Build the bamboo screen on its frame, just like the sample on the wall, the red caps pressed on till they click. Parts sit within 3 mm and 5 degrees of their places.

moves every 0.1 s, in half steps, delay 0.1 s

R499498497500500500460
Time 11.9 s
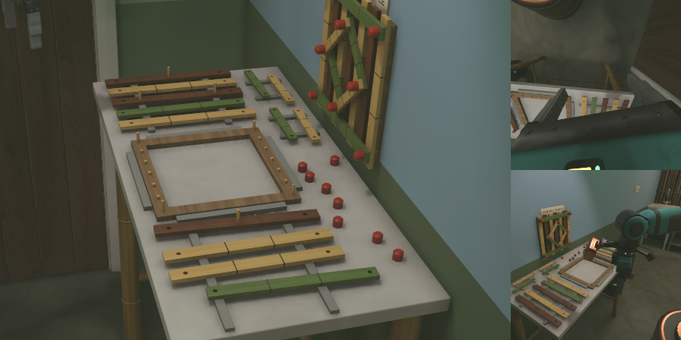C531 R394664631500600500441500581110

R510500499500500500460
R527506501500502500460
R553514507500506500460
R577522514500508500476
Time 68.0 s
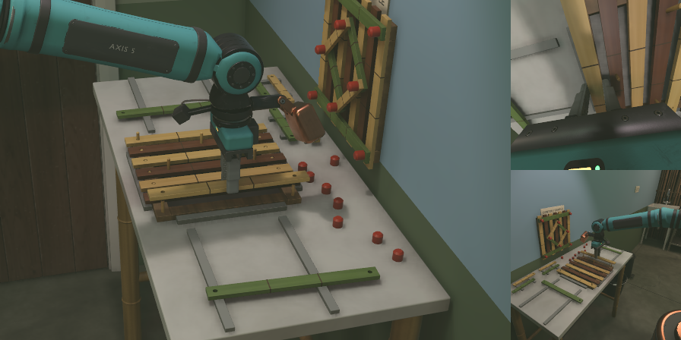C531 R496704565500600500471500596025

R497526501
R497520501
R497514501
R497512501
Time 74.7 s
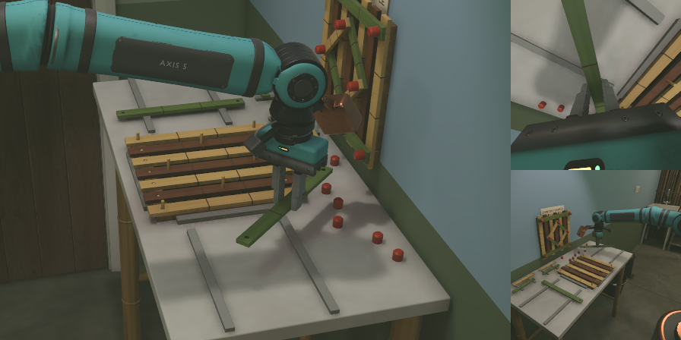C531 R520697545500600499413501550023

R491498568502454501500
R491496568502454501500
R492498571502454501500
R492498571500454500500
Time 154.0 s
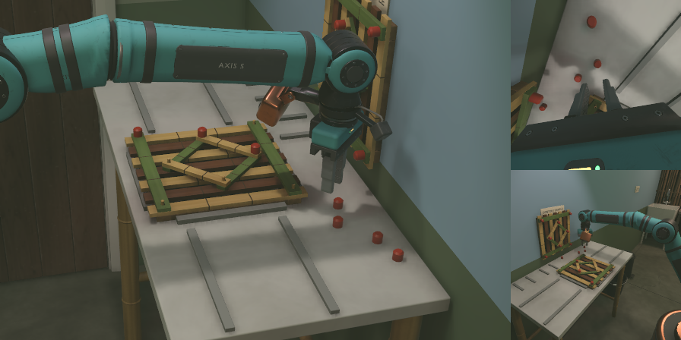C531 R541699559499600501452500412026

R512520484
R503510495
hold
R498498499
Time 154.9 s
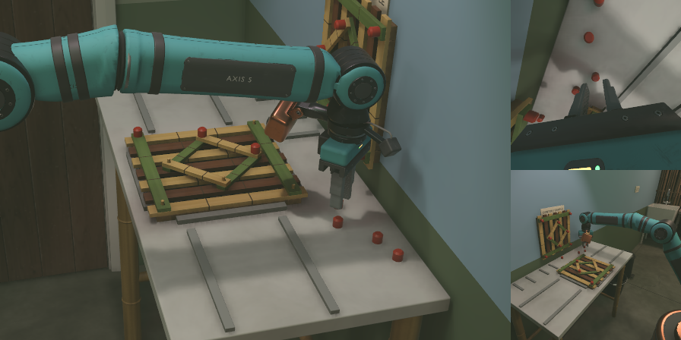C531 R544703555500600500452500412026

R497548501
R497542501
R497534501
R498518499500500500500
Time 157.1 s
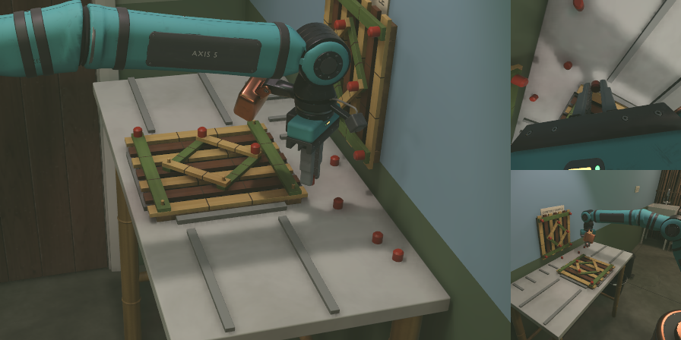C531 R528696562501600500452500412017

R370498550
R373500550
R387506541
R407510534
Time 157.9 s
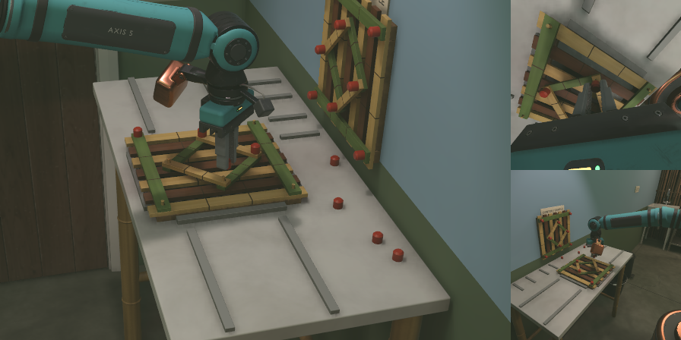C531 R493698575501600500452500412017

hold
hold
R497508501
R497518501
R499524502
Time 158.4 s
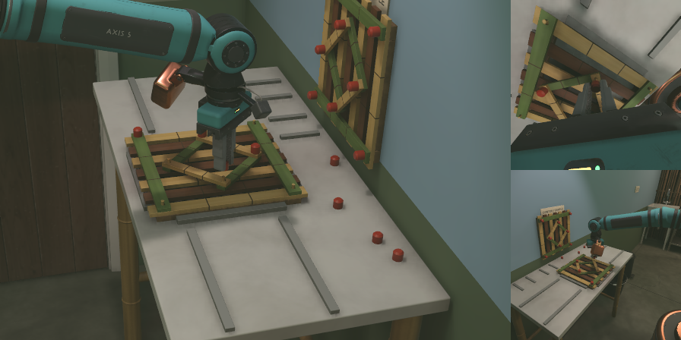C531 R493699575500600500452500412017

R500522500
R498520499
R498518499
R497518501
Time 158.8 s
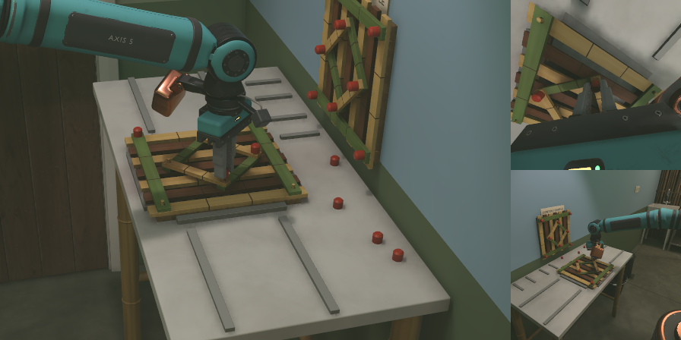C531 R493703576500600500452500412017

R499514502
R497510501
hold
R497504501
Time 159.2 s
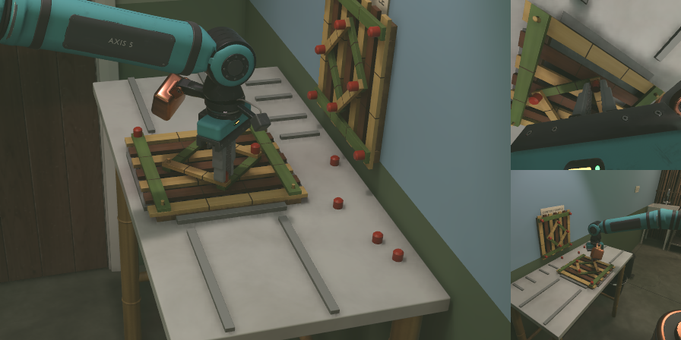C531 R493705575501600500452500412017

R497500501
hold
R497498501
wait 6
R497496501500500500510
R497496501500500500509
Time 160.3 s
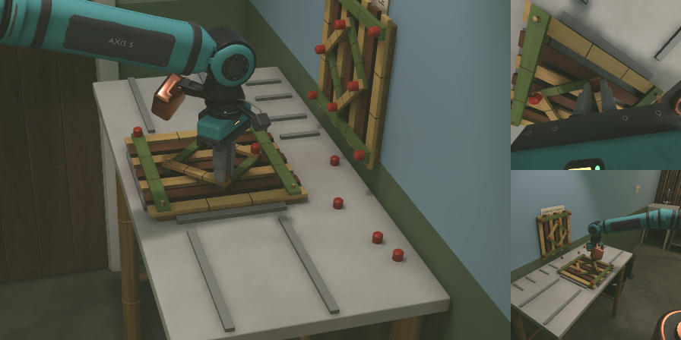C531 R493705575500600500452500412017

hold
R498496499
R498490499
R500474500
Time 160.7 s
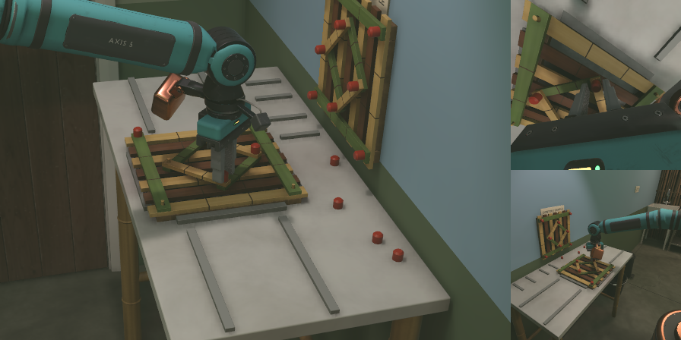C531 R493705576500600500452500412026

R512458500
R540448495503500499500
R574454491
R609468486504500498500
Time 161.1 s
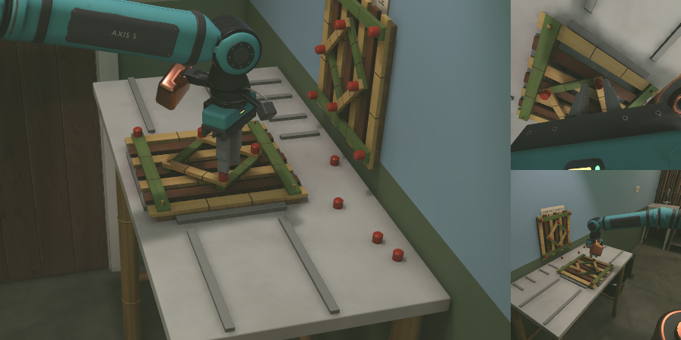C531 R496698575501600500452501412026

R629484484504500498500
R636494483504500498500
R639498482505500496500
R639504482505500496500
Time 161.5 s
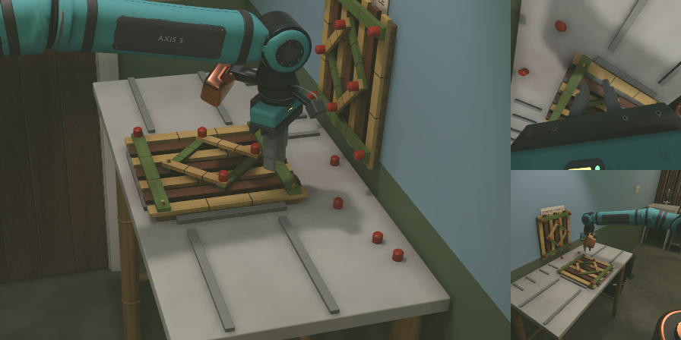C531 R518696572501600503452503412026

R631510485505500496500
R610522489
R582528494502500497500
R549530495
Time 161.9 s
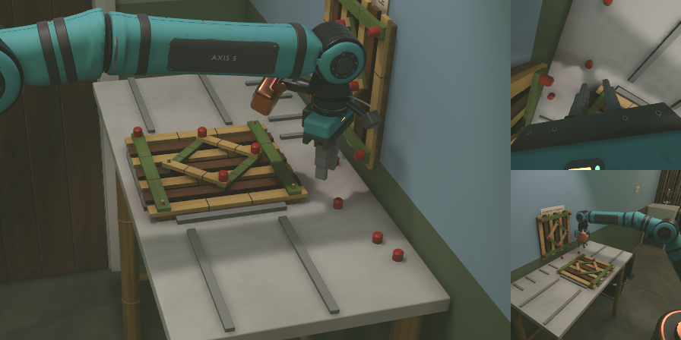C531 R540698570502600505452506413026

R522524498
R504512500501500498500
R499504502
hold
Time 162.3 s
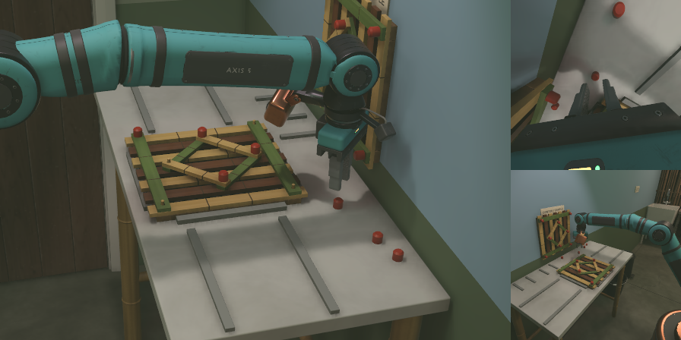C531 R544702569503600506452507413026

hold
R499512502
R499528502
R501544503
R500548504
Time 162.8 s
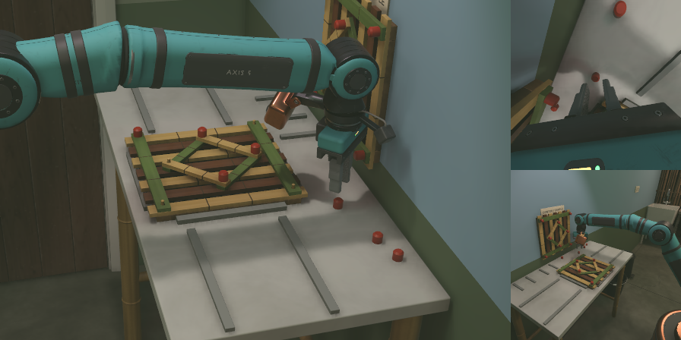C531 R545705570503600506452507413026

R498542503
R496532502
R497518501
hold
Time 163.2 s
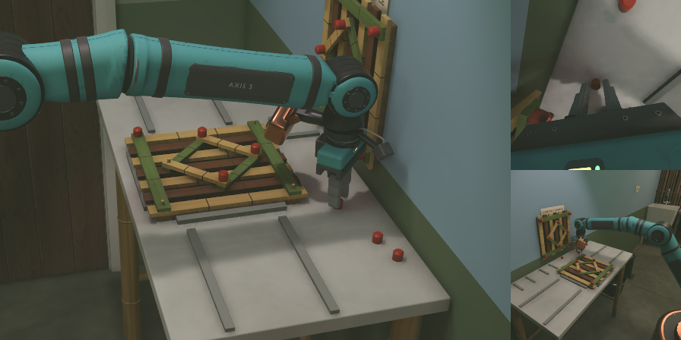C531 R545713570503600506452507413026

hold
hold
hold
R498496499500500500474
hold
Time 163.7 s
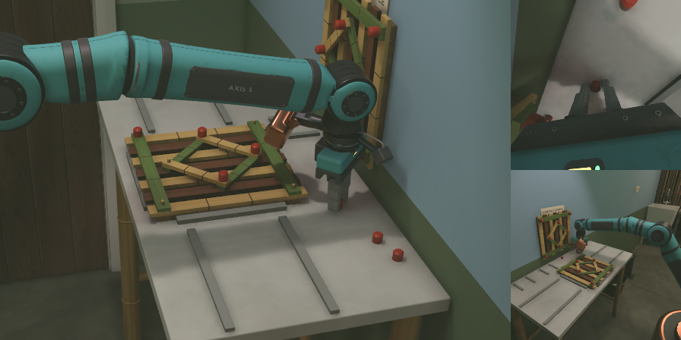C531 R545714570503600506452507413026

hold
R497496501
R497486501
R497468501
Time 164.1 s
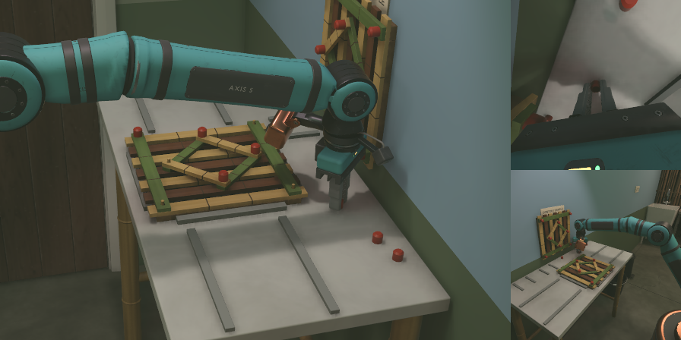C531 R545714570503600506452507413016

R495442497
R491416495
R468408500
R430420513498500499500
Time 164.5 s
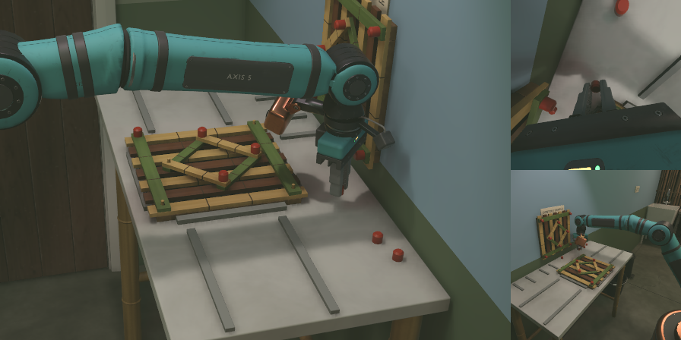C531 R544704570503600506452507413016

R394444525497500501500
R371468533
R364486533496500502500
R363496535
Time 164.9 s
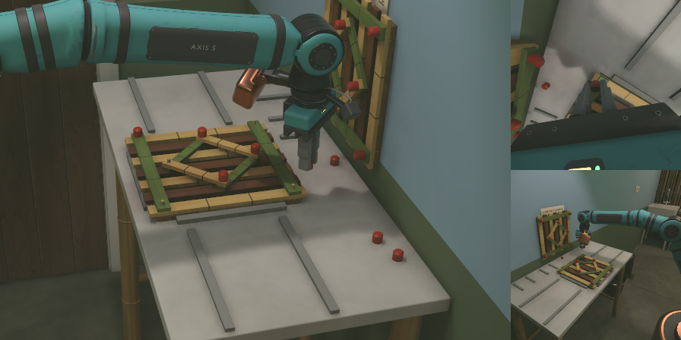C531 R527695574503600505452506413016

R363498535496500502500
R361496534498500503500
R361496534496500502500
R361496534496500502500
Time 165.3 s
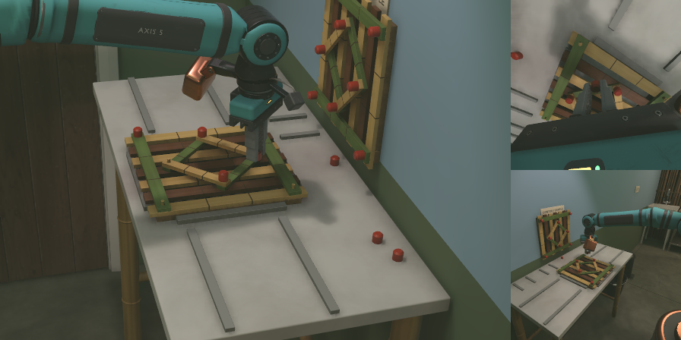C531 R504695580502600503452504412016

R362498537496500502500
R362500537498500503500
R371504533498500503500
R390508527
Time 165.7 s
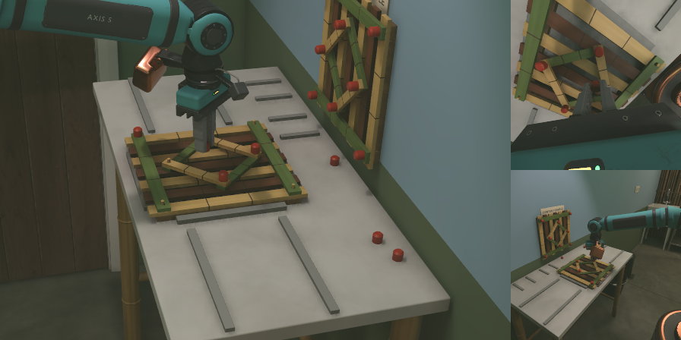C531 R481696586502600501452501412016

R419512521
R448514514
R471514507
hold
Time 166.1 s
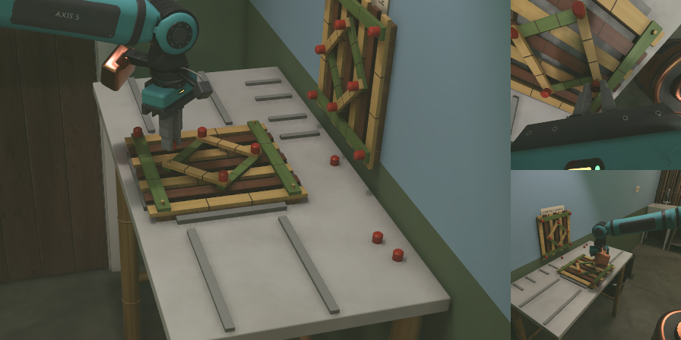C531 R467698590501600500452500412016

hold
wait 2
R498508499499500502500
R498520499
R498528499
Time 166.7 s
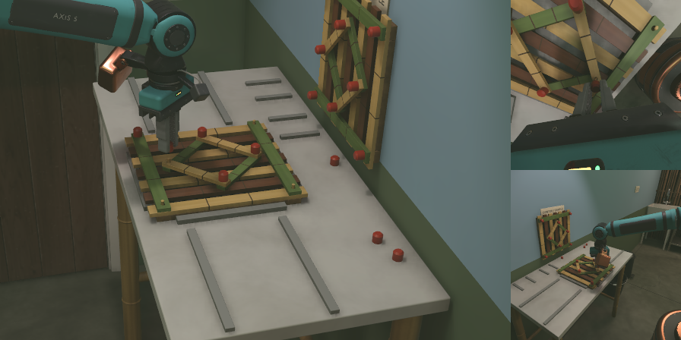C531 R466699590500600500452500412016

R498526499
R498520499
R498516499
R500518500
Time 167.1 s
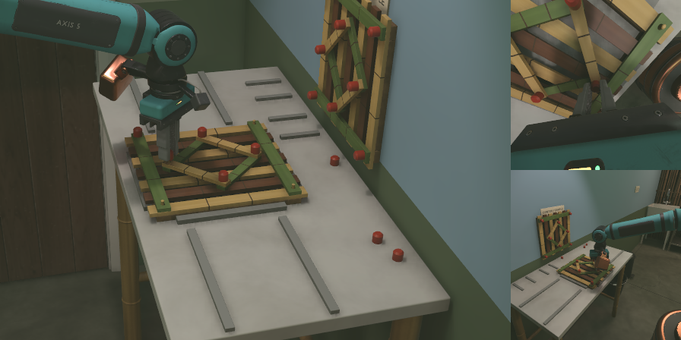C531 R466704590500600500452500412016

R500514500
hold
hold
R498506499
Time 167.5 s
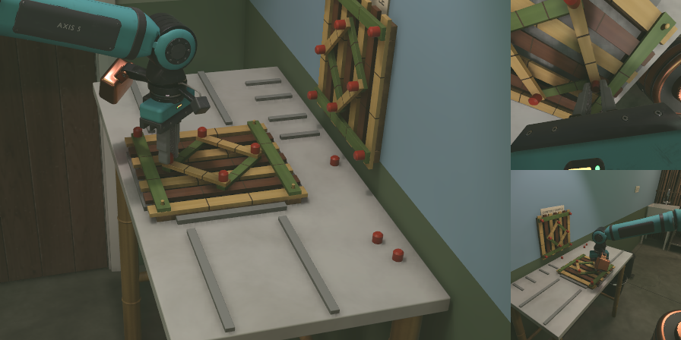C531 R466705590500600500452500412016

R498500499
hold
hold
hold
R498496499
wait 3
R498498499500500500510
hold
hold
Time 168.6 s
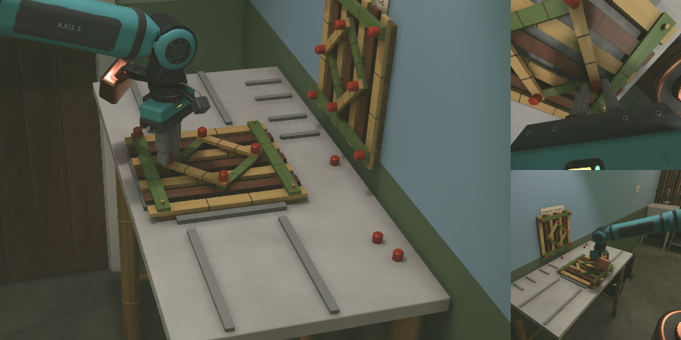C531 R466705590500600500452500412026

hold
R498490499
R498476499
R507460495501500498500
R529450485501502498500
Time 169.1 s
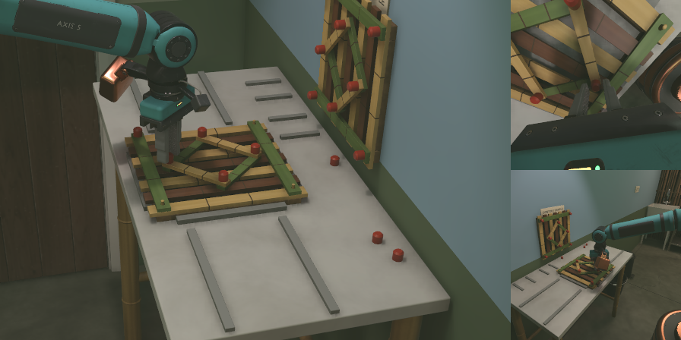C531 R467703590500600500452500412026

R558452471503504499500
R586466457504506498500
R604482446504508498500
R611492441504508498500
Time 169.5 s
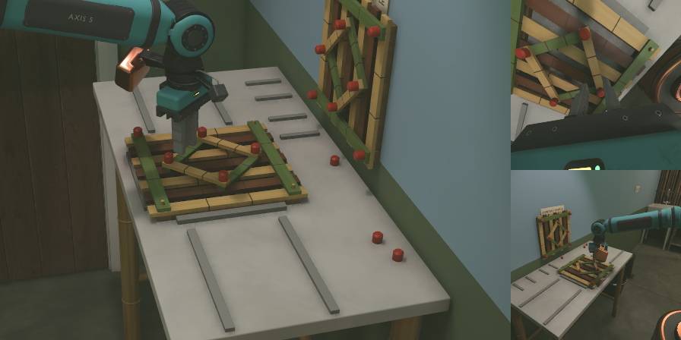C531 R477696585500600501450501414026

R614496441504510498500
R614498441505510496500
R614498441503510495500
R612496440503510495500
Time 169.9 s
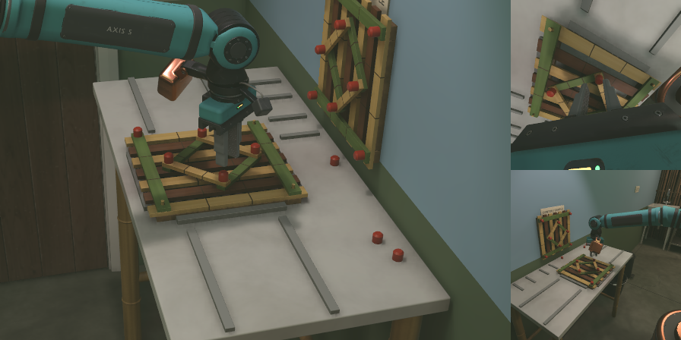C531 R497696575502600504445504417026

R614496441503510495500
R614498441505510496500
R613498442505510496500
R613498442505510496500
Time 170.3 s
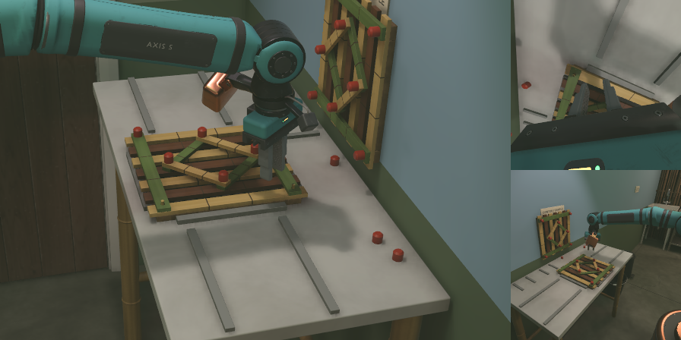C531 R517696564504600506440507420026

R613496442503510495500
R613496442503510495500
R613500442503510495500
R613504442503508495500
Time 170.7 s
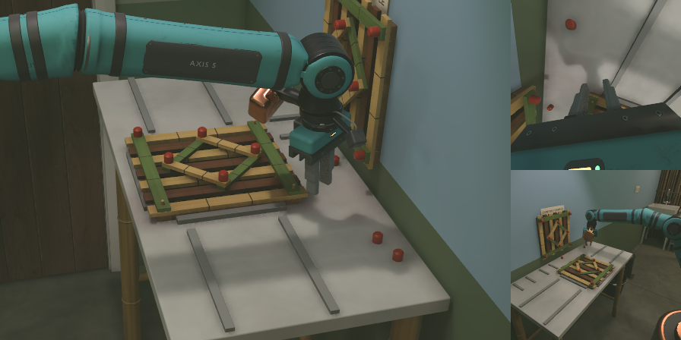C531 R536696554506599508436511424026

R606512447503508495500
R589520456
R565526470502504497500
R539526483
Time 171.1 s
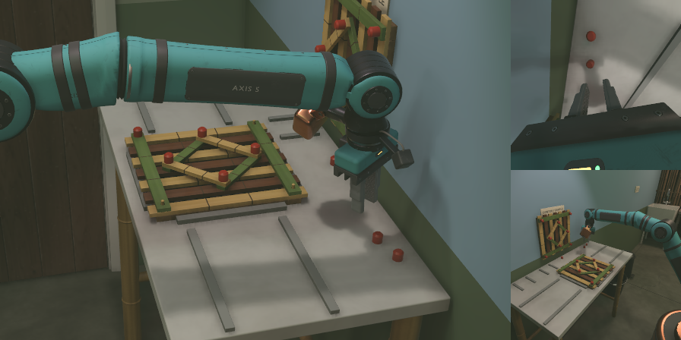C531 R554699545508599510433513427026

R517520494499502497500
R505510498
hold
hold
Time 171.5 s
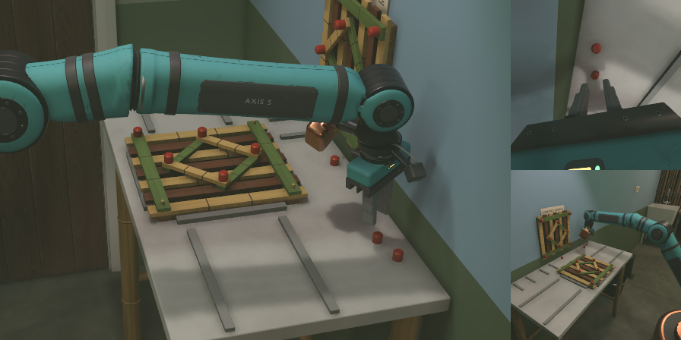C531 R558702544510599510432514428026

R497498501
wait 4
R496494502
hold
hold
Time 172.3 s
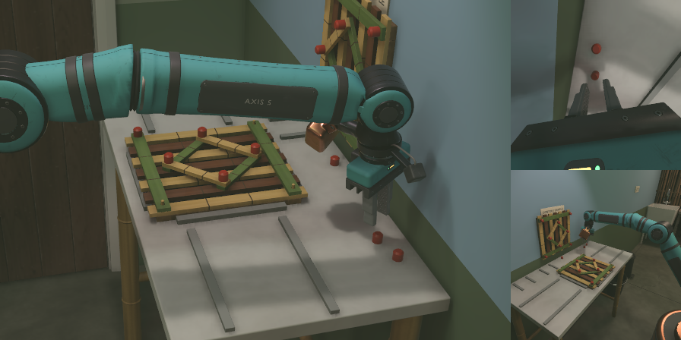C531 R558702544510599510432514428026

hold
R499512502
R501528503
R502544504
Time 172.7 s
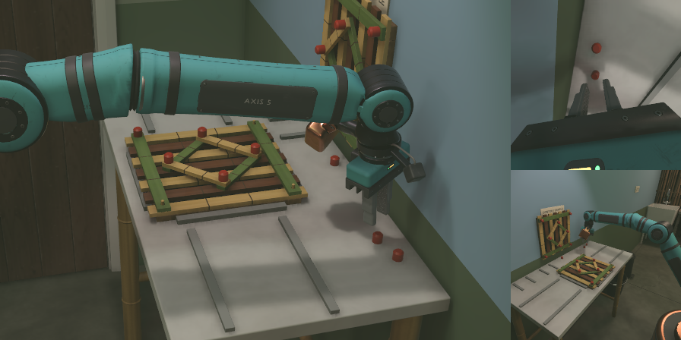C531 R558703544510599510432514428026

R502548504
R502542505
R500532504
R501518503
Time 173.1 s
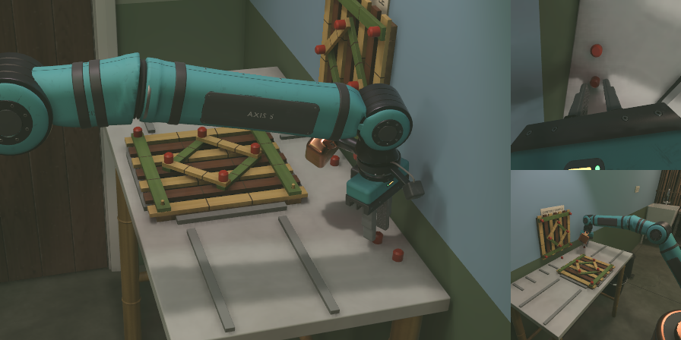C531 R559712545510599510432514428026

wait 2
R497496501
hold
R497496501502500501474
hold
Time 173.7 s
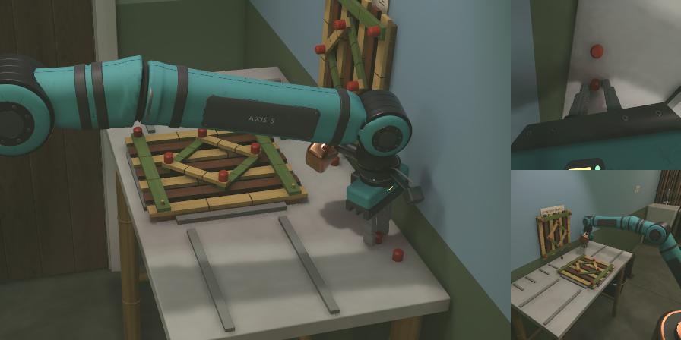C531 R559714545510599510432514428026

hold
hold
R496494500
R496482500
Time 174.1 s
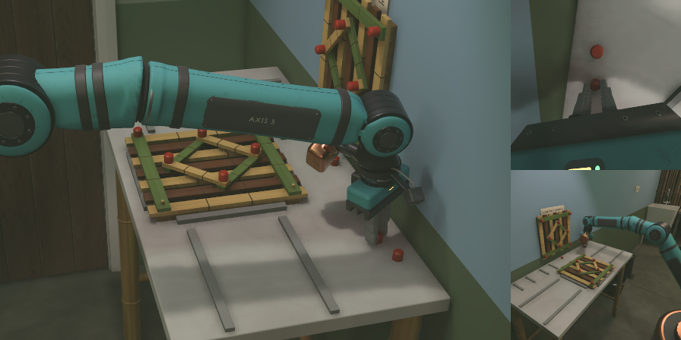C531 R559713545509599510432514428017

R495462497
R491436495
R486418497
R467416513497500501500
